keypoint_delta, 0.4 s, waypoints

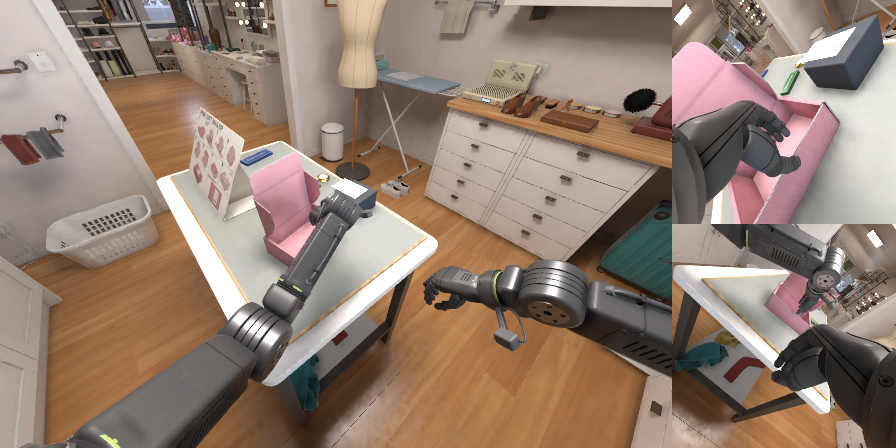R 202 457 258, -10 99 10, -70 -14 70, 4, tips 13 31 105, 18 47 105, 4 48 105, -10 48 102, -23 49 91. L -27 502 527, -6 99 13, 41 14 -90, 30, tips 13 -18 104, 17 -61 106, 4 -61 105, -11 -61 102, -23 -62 92. Base. Head 0 43. Camera 1402, 0 68 73, 100 0 0

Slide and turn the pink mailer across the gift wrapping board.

R500500500504501497497499504t500499500i500501501l499500500 L492479497494499503534500503t500500500i500499500r500501500l500500500 B500500500
